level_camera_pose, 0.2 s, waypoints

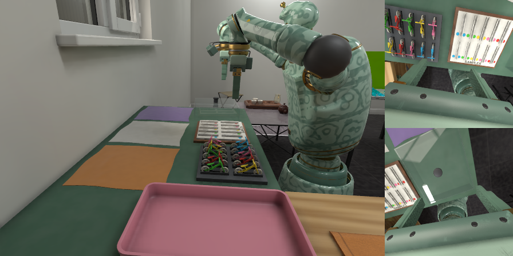R 162 148 1156, 0 100 0, 18 0 98, 110. L 147 151 755, 0 100 0, 17 0 98, 89. Base. Camera 346, 0 35 94, 100 -1 0
R540537539500600500518500598110 L537538439500600500517500598089 B500500500

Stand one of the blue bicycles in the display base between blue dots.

L537550430500600500518500598045
